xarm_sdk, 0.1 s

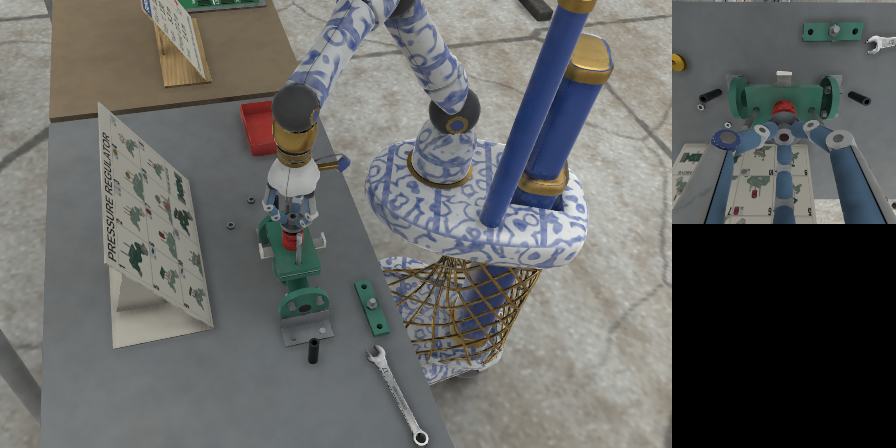R 354 354 212, 0 0 -100, 10 100 0, 19, tips 0 -17 147, 15 9 147, -15 9 147. Base. Camera 221 1095 1063, 4 -65 -76, -99 -14 7
arm.set_servo_cartesian([354.0, 354.2, 212.2, 180.0, 0.2, 174.5])
arm.set_gripper_position(113)
arm.move_thumb(0.0, -17.0, 146.8)
arm.move_index(15.0, 8.8, 146.7)
arm.move_middle(-15.3, 9.3, 147.0)
base.move(0.0, 0.0, 0.0)

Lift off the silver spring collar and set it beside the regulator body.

arm.set_servo_cartesian([352.6, 345.5, 245.9, 180.0, 0.1, 174.5])
arm.set_gripper_position(25)
arm.move_thumb(0.0, -11.5, 144.7)
arm.move_index(8.1, 4.8, 143.7)
arm.move_middle(-8.7, 5.1, 144.0)
base.move(0.1, 0.0, 0.0)
